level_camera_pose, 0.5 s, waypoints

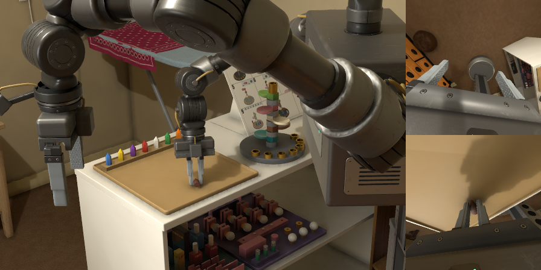R -47 883 1686, 2 98 -21, 99 1 14, 17. L -220 467 908, 0 100 0, 2 0 100, 110. Camera 1688, -1 40 92, 100 3 0
R488721671502598479599501514017 L445617477500600500502500600110

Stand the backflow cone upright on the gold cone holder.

R501701681494599510590501543012
